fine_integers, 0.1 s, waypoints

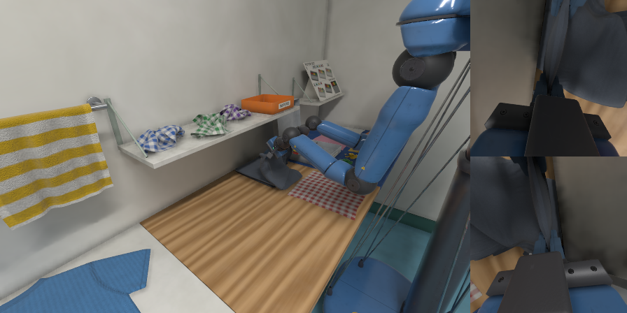R 625 -39 941, 71 21 -67, 69 0 73, 11. L 625 84 940, 71 -21 -67, -68 0 -73, 12. Base. Camera 25 942 1408, 63 -66 -41, -74 -67 -6
62464,-3929,94077,17130,18782,9626,1078,62461,8414,94042,-17134,18725,-9665,1176,0,0,0

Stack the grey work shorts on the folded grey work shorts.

66602,-4083,90371,17697,19240,9178,724,66604,8381,90345,-17389,19003,-9321,595,-24,77,0
